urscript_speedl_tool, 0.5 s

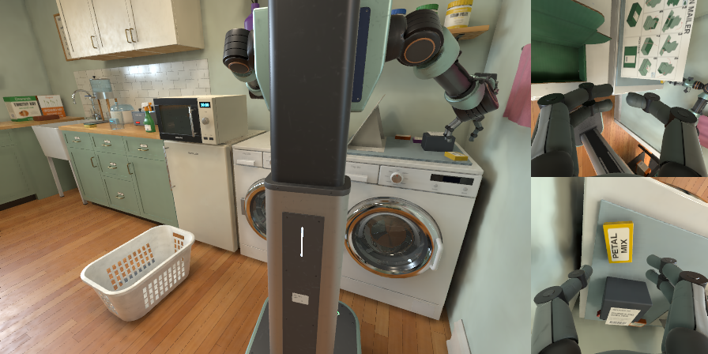R 853 242 1072, 3 98 21, -99 0 13, 76, tips 0 -48 146, 12 46 147, -12 46 147. L 189 16 1391, 64 77 1, 72 -60 -35, 16, tips 0 17 130, 12 -16 130, -12 -16 131. Base. Camera 1195, -1 35 94, 100 3 0

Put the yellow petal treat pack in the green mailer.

speedl(in_tool([0.021, -0.002, 0.064, 0.00, 0.00, 0.00]), a=5) # right
rq_move(100) # right
set_thumb([0.000, 0.000, 0.000]) # right
set_index([0.000, 0.000, 0.000]) # right
set_middle([0.000, 0.000, 0.000]) # right
speedl(in_tool([0.000, 0.000, 0.000, 0.00, 0.00, 0.00]), a=5) # left
rq_move(222) # left
set_thumb([0.000, 0.000, 0.000]) # left
set_index([0.000, 0.000, 0.000]) # left
set_middle([0.000, 0.000, 0.000]) # left
set_base([0.000, 0.000, 0.000])
